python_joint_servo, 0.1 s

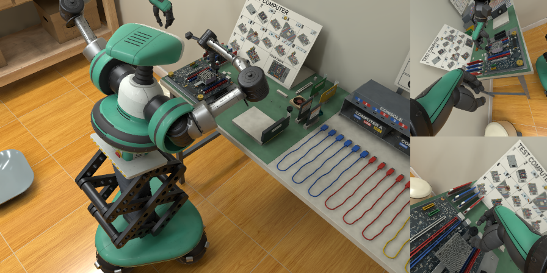R joints 129 22 -97 107 76 -73 73, 517 62 932, 0 0 -100, 96 29 0, 19, tips 15 23 124, 15 71 126, 6 43 72, -10 40 62, -22 39 57. L joints 28 126 -7 100 158 -70 -63, 455 364 1024, 1 0 -100, -49 87 -1, 13, tips 15 -33 125, 24 -61 126, 7 -61 126, -10 -41 66, -21 -39 59. Torso joints 130. Base. Camera -416 -951 1964, 44 51 -74, 76 -65 -1
right.servo_j([2.259, 0.383, -1.688, 1.860, 1.322, -1.269, 1.267])
right.gripper.move(0.019)
right.move_thumb(0.015, 0.023, 0.124)
right.move_index(0.015, 0.071, 0.126)
right.move_middle(0.006, 0.043, 0.072)
right.move_ring(-0.010, 0.040, 0.062)
right.move_little(-0.022, 0.039, 0.057)
left.servo_j([0.487, 2.195, -0.125, 1.740, 2.756, -1.227, -1.097])
left.gripper.move(0.013)
left.move_thumb(0.015, -0.033, 0.125)
left.move_index(0.024, -0.061, 0.126)
left.move_middle(0.007, -0.061, 0.126)
left.move_ring(-0.010, -0.041, 0.066)
left.move_little(-0.021, -0.039, 0.059)
torso.move(0.130)
base.move(0.000, 0.000, 0.000)

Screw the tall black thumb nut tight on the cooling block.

right.servo_j([2.150, 0.503, -1.612, 1.835, 1.474, -1.057, 0.644])
right.move_thumb(0.015, 0.023, 0.125)
right.move_middle(0.006, 0.043, 0.074)
right.move_ring(-0.010, 0.040, 0.064)
right.move_little(-0.021, 0.039, 0.059)
left.servo_j([0.484, 2.195, -0.123, 1.740, 2.756, -1.226, -1.097])
left.gripper.move(0.014)
left.move_thumb(0.015, -0.032, 0.125)
left.move_middle(0.007, -0.060, 0.126)
left.move_little(-0.021, -0.040, 0.059)
